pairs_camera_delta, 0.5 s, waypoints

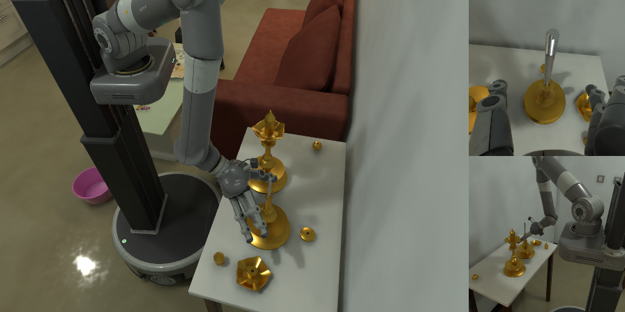R 97 134 929, 74 56 37, -22 73 -65, 152, tips 0 -91 177, 30 124 157, 0 89 178, -30 125 157. Base. Camera 1672, -4 -67 -74

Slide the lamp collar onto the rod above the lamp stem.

position x=-31 y=-50 z=-44 rotation rx=-2.0 ry=-2.1 rz=+5.2 grip=-33 thumb thumb_x=+0 thumb_y=+18 thumb_z=-1 index index_x=+0 index_y=+0 index_z=+0 middle middle_x=+0 middle_y=-23 middle_z=+0 ring ring_x=+0 ring_y=+0 ring_z=+0 | base forward=+0 left=+0 turn_left=+0.0
